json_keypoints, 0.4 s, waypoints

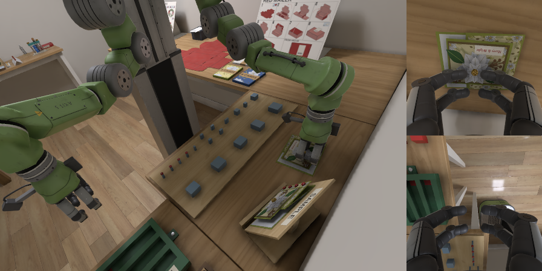R 300 -515 910, 0 4 -100, -100 -1 0, 22, tips 18 -19 131, 18 19 130, -18 19 131, -18 -19 130. L 624 19 814, 3 0 -100, -13 99 0, 20, tips 19 17 131, 18 -19 131, -18 -15 130, -18 15 130. Base. Camera 731 -429 1312, -60 43 -67, 70 69 -18
{"right": {"points": [299.8, -519.6, 1030.1, 320.9, -515.3, 910.1, 278.7, -515.5, 910.1], "thumb": [18.4, -19.3, 130.7], "index": [18.4, 19.0, 130.4], "middle": [-18.4, 19.4, 130.9], "ring": [-18.4, -18.9, 130.2]}, "left": {"points": [619.5, 18.7, 933.5, 621.0, 38.6, 813.5, 626.2, -0.8, 813.6], "thumb": [18.5, 16.8, 130.7], "index": [18.4, -19.0, 130.7], "middle": [-18.4, -15.3, 130.0], "ring": [-18.4, 15.4, 129.8]}, "base": [0.0, 0.0, 0.000]}

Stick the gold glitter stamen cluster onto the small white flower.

{"right": {"points": [299.7, -519.7, 1030.1, 320.6, -515.4, 910.1, 278.8, -515.6, 910.1], "thumb": [18.4, -20.0, 130.9], "index": [18.4, 19.1, 130.4], "middle": [-18.4, 19.4, 130.1], "ring": [-18.4, -18.9, 130.1]}, "left": {"points": [619.4, 18.6, 934.6, 621.1, 38.3, 814.6, 626.2, -0.7, 814.7], "thumb": [18.5, 17.6, 131.1], "index": [18.4, -18.1, 130.7], "middle": [-18.4, -16.8, 130.8], "ring": [-18.4, 17.8, 130.8]}, "base": [0.1, 0.1, 0.000]}
